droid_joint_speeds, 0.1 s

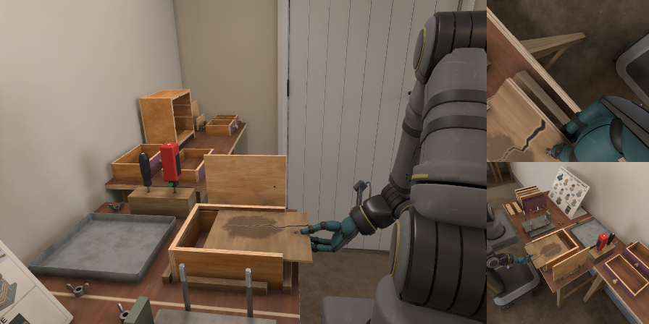R joints 106 29 5 133 66 56 21, 192 -293 70, 100 -1 0, 0 -1 -100, 0, tips 13 32 104, 18 45 105, 6 45 105. Torso joints 529. Base. Camera 235 296 479, 14 -92 -36, -99 -14 -4

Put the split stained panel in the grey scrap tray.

[0.26, 0.16, -0.35, -0.29, -0.44, 0.37, -0.08, 1.00, 0.000, 0.000, 0.000, 0.000, 0.000, 0.000, 0.000, 0.000, 0.000, 0.000, 0.000, 0.000, 0.00]
